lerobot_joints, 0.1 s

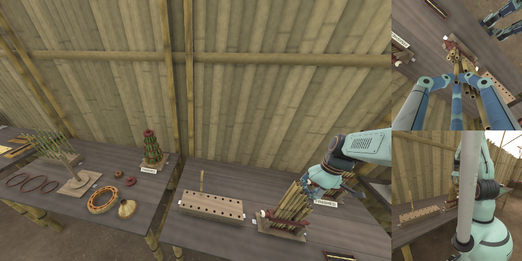R joints 22 21 99 2 55 -125, 453 -188 331, 0 -1 -100, -21 98 -1, 5, tips 0 -12 146, 9 5 146, -9 5 146. Torso joints 303. Base. Head 11 34. Camera 57 227 854, 82 16 -56, 19 -98 0
{"j1.pos": 22.4, "j2.pos": 20.8, "j3.pos": 98.8, "j4.pos": 2.1, "j5.pos": 54.8, "j6.pos": -125.3, "grip.pos": 4, "thumb_x.pos": 0.0, "thumb_y.pos": -11.9, "thumb_z.pos": 145.6, "index_x.pos": 8.6, "index_y.pos": 5.0, "index_z.pos": 145.8, "middle_x.pos": -8.9, "middle_y.pos": 5.1, "middle_z.pos": 145.7, "t1.pos": 302.5, "forward.pos": 0.0, "left.pos": 0.0, "turn_left.pos": 0.0, "pan.pos": 10.9, "tilt.pos": 33.8}

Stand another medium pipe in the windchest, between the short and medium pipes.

{"j1.pos": 22.4, "j2.pos": 22.2, "j3.pos": 100.2, "j4.pos": 2.2, "j5.pos": 51.9, "j6.pos": -125.5, "grip.pos": 5, "thumb_x.pos": 0.0, "thumb_y.pos": 4.8, "thumb_z.pos": 135.8, "index_x.pos": -12.8, "index_y.pos": -7.8, "index_z.pos": 129.4, "middle_x.pos": 12.6, "middle_y.pos": -7.6, "middle_z.pos": 129.4, "t1.pos": 302.4, "forward.pos": 0.0, "left.pos": 0.0, "turn_left.pos": 0.0, "pan.pos": 10.9, "tilt.pos": 33.8}
